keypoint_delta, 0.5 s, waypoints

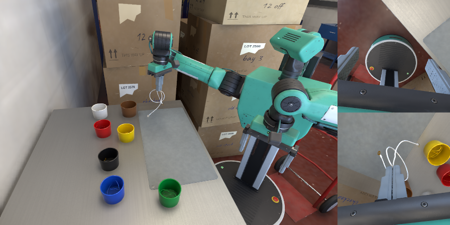R -28 396 783, -5 100 -1, -62 -4 -78, 0. L 297 418 398, 0 100 0, -75 0 66, 110. Camera 641, 2 56 83, 100 -4 0

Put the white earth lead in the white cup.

R315500563494499498493498499 L500500500501499500501500500
